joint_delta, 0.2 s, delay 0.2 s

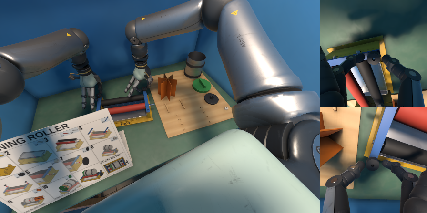R joints 113 23 -126 83 -64 26 52, 605 -171 922, -2 4 -100, -13 99 4, 35, tips 0 -27 145, 23 102 129, 0 25 146, -23 101 130. L joints 103 -5 -130 42 -74 40 -77, 671 78 921, -5 3 -100, 83 -56 -6, 35, tips 0 27 145, 23 -100 131, 0 -26 147, -23 -102 130. Torso joints 697. Base. Head -27 54. Camera 122 -34 1414, 53 -27 -81, -45 -89 0

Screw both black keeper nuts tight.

R501477489483487515063501t500501500i500500500m500500500r500502499 L495519522503502499923501t500500500i500497497m500499500r500500500 B500500500
